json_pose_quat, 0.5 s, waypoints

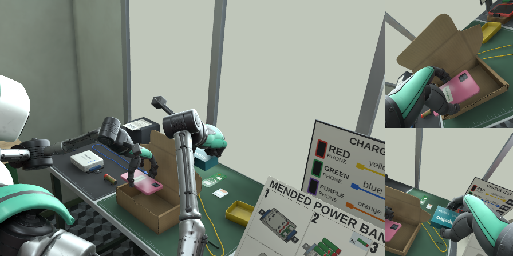R 525 -210 302, 22 33 -92, 97 -8 21, 45, tips 15 15 124, 23 75 126, 6 75 125, -10 43 56, -22 42 51. L 516 25 122, 1 0 -100, -100 -1 -1, 64, tips 15 -5 124, 24 -84 126, 7 -84 125, -10 -42 56, -22 -42 51. Base. Camera -108 -773 751, 67 63 -40, 70 -71 5
{"right": {"position": [0.525, -0.210, 0.302], "rotation": [0.042, -0.706, -0.679, -0.199], "gripper": 0.045, "thumb": [0.015, 0.015, 0.124], "index": [0.023, 0.075, 0.126], "middle": [0.006, 0.075, 0.125], "ring": [-0.010, 0.043, 0.056], "little": [-0.022, 0.042, 0.051]}, "left": {"position": [0.516, 0.025, 0.122], "rotation": [0.002, -0.709, 0.705, -0.003], "gripper": 0.064, "thumb": [0.015, -0.005, 0.124], "index": [0.024, -0.084, 0.126], "middle": [0.007, -0.084, 0.125], "ring": [-0.010, -0.042, 0.056], "little": [-0.022, -0.042, 0.051]}, "base": [0.000, 0.000, 0.000]}

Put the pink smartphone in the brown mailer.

{"right": {"gripper": 0.031, "thumb": [0.015, 0.031, 0.122], "index": [0.022, 0.067, 0.125], "middle": [0.006, 0.068, 0.123], "little": [-0.021, 0.041, 0.052]}, "left": {"position": [0.535, 0.003, 0.064], "rotation": [0.002, -0.706, 0.708, -0.003], "gripper": 0.049, "thumb": [0.016, -0.027, 0.123], "index": [0.022, -0.076, 0.125], "middle": [0.006, -0.073, 0.123], "ring": [-0.010, -0.042, 0.057], "little": [-0.021, -0.042, 0.051]}}
